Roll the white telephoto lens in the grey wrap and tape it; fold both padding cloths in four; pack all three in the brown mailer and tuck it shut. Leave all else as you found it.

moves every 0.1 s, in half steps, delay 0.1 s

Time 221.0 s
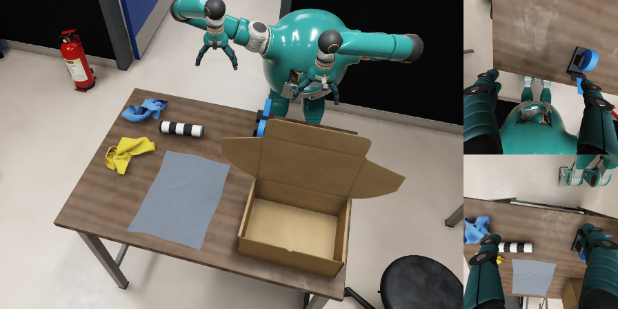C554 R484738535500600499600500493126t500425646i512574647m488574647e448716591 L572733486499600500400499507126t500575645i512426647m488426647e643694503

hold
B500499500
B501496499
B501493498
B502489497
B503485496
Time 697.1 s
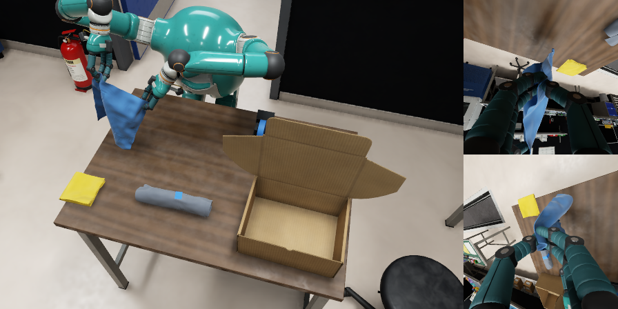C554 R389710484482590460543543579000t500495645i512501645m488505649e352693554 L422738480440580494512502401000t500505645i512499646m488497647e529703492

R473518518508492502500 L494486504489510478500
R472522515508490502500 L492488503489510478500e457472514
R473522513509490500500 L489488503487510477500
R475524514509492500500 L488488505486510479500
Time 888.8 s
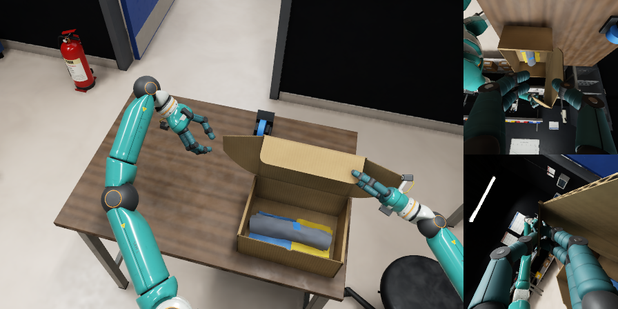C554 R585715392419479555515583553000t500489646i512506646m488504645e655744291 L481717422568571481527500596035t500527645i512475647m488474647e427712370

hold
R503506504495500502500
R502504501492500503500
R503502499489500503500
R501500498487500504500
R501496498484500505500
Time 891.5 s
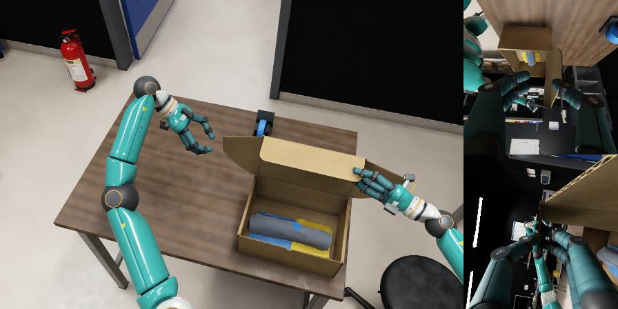C554 R585710390421493560506598519000t500489646i512507646m488504644e655732286 L481717422568571481527500596035t500527645i512475647m488474647e427712370

R500488500471500508500t500501499i500501500m500500499
R500486500469500509500t500500499i500502500m500501500
R502484501469500509500t500498499i500504500m500504500
R501486503471500508500t500490499i500511500m500513502
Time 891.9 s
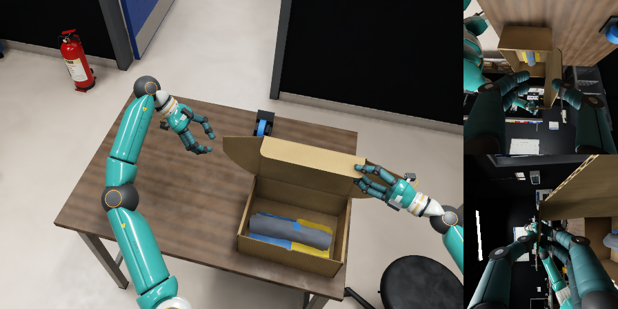C554 R585707390421500561500600501003t500487646i512509646m488505644e654727286 L481717422568571481527500596035t500527645i512475647m488474647e427712370

R499488502471500508500t500496499i500505500m500507502
R501488503474500507500t500489499i500511500m500513502
R501488503478500507500t500496499i500505500m500507501
R499492502484500505500t500494500i500509500m500510501
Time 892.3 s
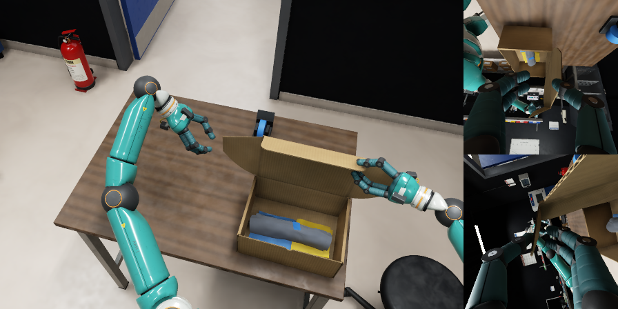C554 R585704390420508560494598479023t500478645i512518646m488517646e653724288 L481717422568571481527500596035t500527645i512475647m488474647e427712370

R499496502489500503500m500507500
R500496500495500502500
hold
Rm500501500
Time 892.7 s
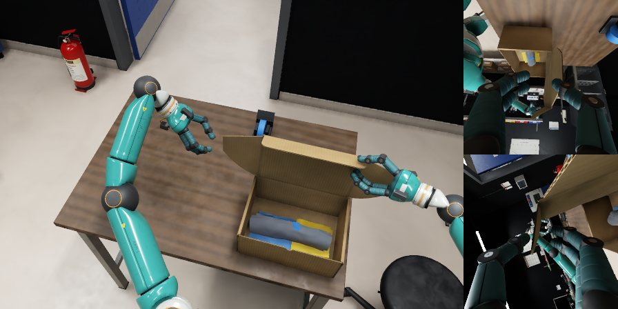C554 R585703391420511559492596472034t500474645i512525646m488524646e652723289 L481717422568571481527500596035t500527645i512475647m488474647e427712370

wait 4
R506498496 L500500500501498498500
R514496491497500501500 L501500503
R520492483496500500500
R524488479496500500500 L502500501501500498500
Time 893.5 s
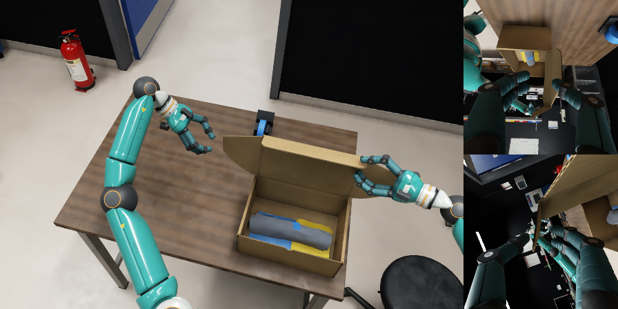C554 R587703389420511559492595471034t500474645i512525646m488525646e653722288 L481717423569570482527499596035t500527645i512475647m488474647e426712370

R532486478495500502500 L502500501501498498500
R536488478492500503500 L501500503501496498500
R539492482487500503500 L503498504502496496500
R538496488485502503500 L503500504502498496500
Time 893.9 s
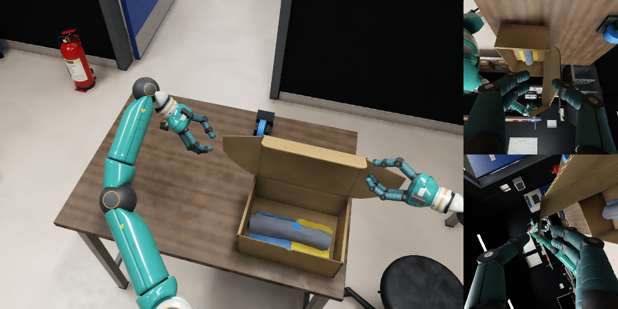C554 R593700385420513559491594467034t500474645i512525646m488525646e653722283 L481717423570570483525498597035t500527645i512475647m488474647e425713369

R537500494480502503500 L503500504502498496500
R536502496478502504500 L503500504502496496500
R532502499478502504500 L503500504502496496500
R532502499478504504500 L503500504502496496500
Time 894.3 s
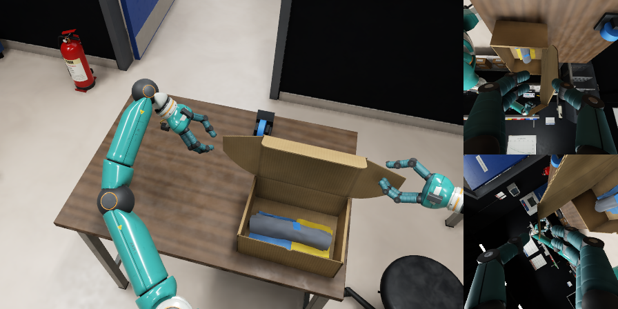C554 R601700383420519558488588454034t500474645i512525646m488525646e653721282 L482716424572568486523496597035t500527645i512475647m488474647e424713369

R530504499478504504500e496490507 L503502504502496496500
R528504499478502504500 L503502504502498496500
R525504499478502504500 L503500504502498496500
R524506501478502504500 L503498504502496496500
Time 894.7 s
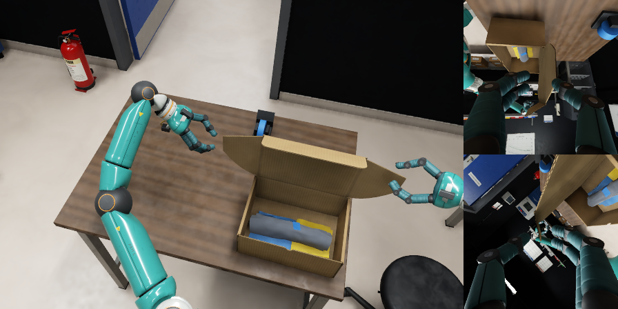C554 R608701383421527555483577439034t500474645i512525646m488525646e652720284 L483716425574566488520494598035t500527645i512475647m488474647e422714368

R524506501479502502500 L503500504502496496500
R522506500477504502500 L503500504502496496500
R521506502476504503500 L503500504502498496500
R521506502478504504500 L503500504502498496500e493494492
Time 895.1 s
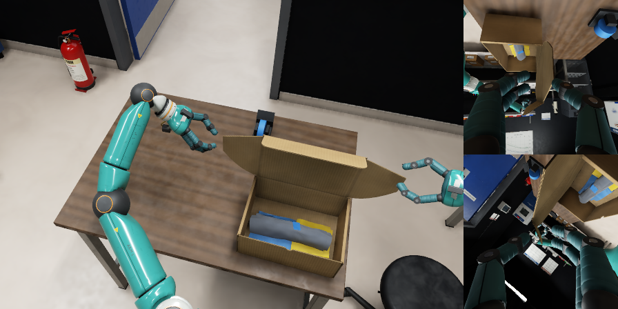C554 R613703383421534552480565427034t500474645i512525646m488525646e652719287 L483716426576564492517492598035t500527645i512475647m488474647e421715368

R521508502479506502500 L503500504502496496500e490496493
R521508502479508502500 L503500504502496496500
R521510504479510502500 L503502504502496496500
R520514506480510503500 L503500504502496496500
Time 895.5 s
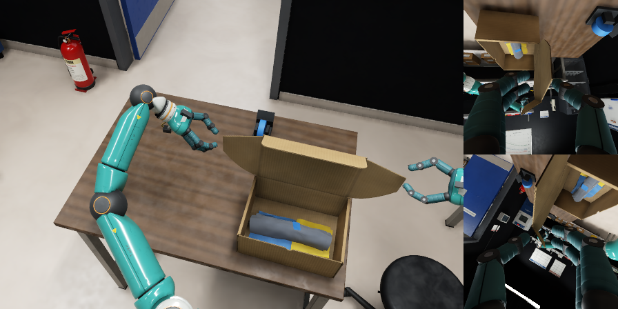C554 R618704383423539550475554419034t500474645i512525646m488525646e651718290 L484716426578563494515491598035t500527645i512475647m488474647e419715367

R520516506481510502500 L503500504502498496500
R519516507479510501500 L503500504502498496500
R518516509479510502500 L503500504502496496500
R518518509479510501500 L503500504502496496500
